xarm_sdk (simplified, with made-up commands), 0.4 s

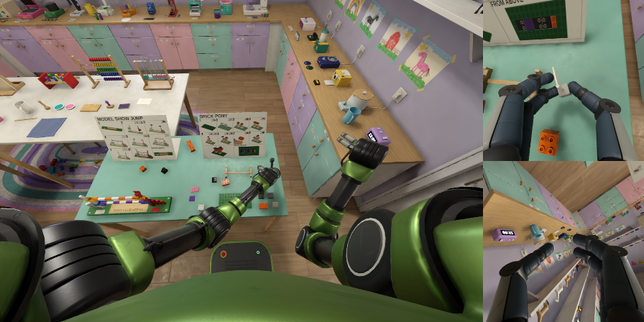R 515 -473 1155, 83 -12 -54, 37 85 38, 29, tips 0 -24 146, 12 22 147, -12 22 146. L 578 -163 822, 65 21 -73, 3 -97 -25, 16, tips 0 15 146, 12 -23 147, -12 -12 147. Base. Head -2 58. Camera 102 -5 1694, 53 -2 -85, -4 -100 0
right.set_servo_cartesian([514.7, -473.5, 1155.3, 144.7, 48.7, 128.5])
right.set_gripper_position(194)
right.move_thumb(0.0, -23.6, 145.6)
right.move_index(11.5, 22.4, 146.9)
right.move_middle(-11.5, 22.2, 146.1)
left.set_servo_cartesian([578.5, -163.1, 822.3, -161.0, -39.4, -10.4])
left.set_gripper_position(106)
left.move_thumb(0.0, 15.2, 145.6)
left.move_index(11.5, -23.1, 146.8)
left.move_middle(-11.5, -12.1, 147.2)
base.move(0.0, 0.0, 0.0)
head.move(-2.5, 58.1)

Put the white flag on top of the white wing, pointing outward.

right.set_servo_cartesian([514.8, -473.6, 1155.2, 144.7, 48.7, 128.5])
right.set_gripper_position(191)
right.move_thumb(0.0, -24.3, 144.8)
right.move_index(11.5, 22.3, 146.9)
right.move_middle(-11.5, 22.5, 146.1)
left.set_servo_cartesian([583.3, -145.2, 826.5, -161.4, -39.9, -8.6])
left.set_gripper_position(5)
left.move_thumb(0.0, 9.5, 143.8)
left.move_index(11.5, -23.6, 147.1)
left.move_middle(-11.5, -2.5, 143.3)
base.move(0.1, 0.2, 0.0)
head.move(-2.6, 58.1)
